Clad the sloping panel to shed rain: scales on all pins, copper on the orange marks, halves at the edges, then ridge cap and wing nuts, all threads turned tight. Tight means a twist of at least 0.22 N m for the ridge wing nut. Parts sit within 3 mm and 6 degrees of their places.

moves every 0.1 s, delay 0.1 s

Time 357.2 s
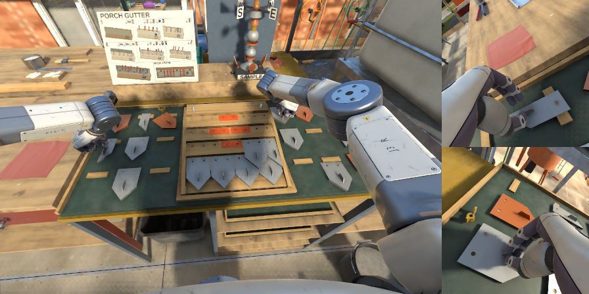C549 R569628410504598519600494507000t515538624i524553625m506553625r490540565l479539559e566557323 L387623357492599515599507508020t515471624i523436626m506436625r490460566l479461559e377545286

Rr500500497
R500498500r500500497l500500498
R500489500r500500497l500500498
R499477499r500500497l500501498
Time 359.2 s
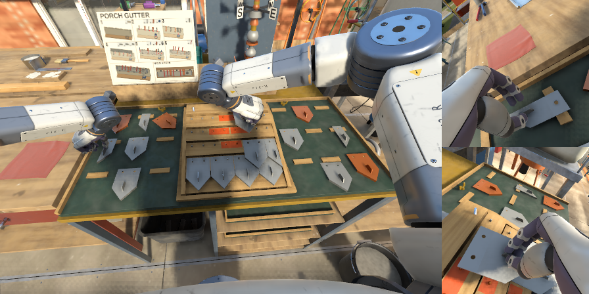C549 R519601367505595531600493507000t515539624i524552626m506553625r490543556l478542551e562529321 L387623357492599515599507508020t515471624i523436626m506436625r490460566l479461559e377545286

R456511461503500500500
R456511461503500500500
R457512462502500500500e463519501
R459513464502500500500e467532502
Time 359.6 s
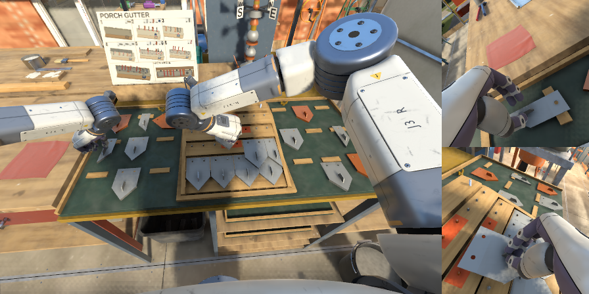C549 R500605349505594535599492506000t515539624i524552626m506553625r490543556l478542551e543533322 L387623357492599515599507508020t515471624i523436626m506436625r490460566l479461559e377545286

R470519476e478542503
R483524488501500500500e486539502
R494518497e495524501
R498508499
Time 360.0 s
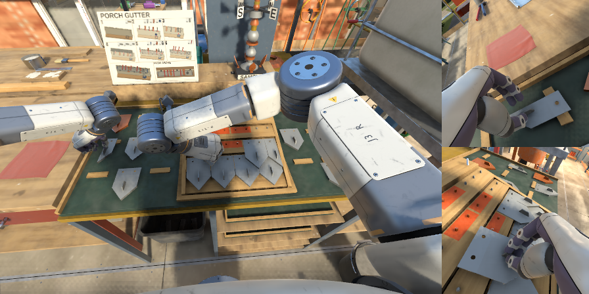C549 R489612341506593536599492506000t515539624i524552626m506553625r490543556l478542551e537545323 L387623357492599515599507508020t515471624i523436626m506436625r490460566l479461559e377545286

hold
hold
hold
R501503500501503501500 L501505501
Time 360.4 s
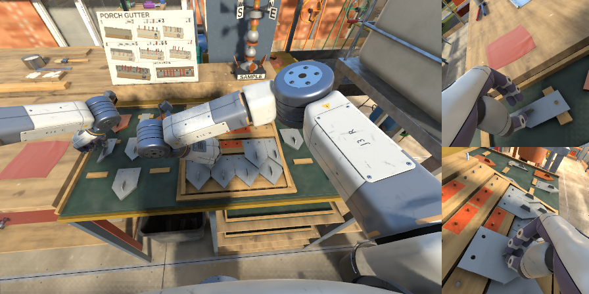C549 R488614341505593537599492506000t515539624i524552626m506553625r490543556l478542551e536548323 L387623357492599515599507508020t515471624i523436626m506436625r490460566l479461559e377545286

R502506499502506501500 L501509502
R501508499501505501500 L501510501
R500507501 L500507500
R500507501 L500506500
